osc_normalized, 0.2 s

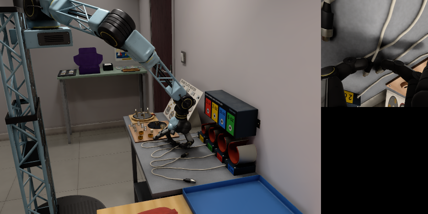R 635 -303 5, -1 22 -98, -63 75 18, 27, tips 0 -26 158, 30 125 157, 0 24 160, -30 125 157. Camera 98 -1534 668, 32 89 -32, 94 -35 -2

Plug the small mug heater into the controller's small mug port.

[0.006, 0.000, -0.011, 0.000, 0.000, 0.000, 0.77, 0.000, 0.012, -0.001, 0.000, 0.000, 0.000, 0.000, -0.013, 0.000, 0.000, 0.000, 0.000]
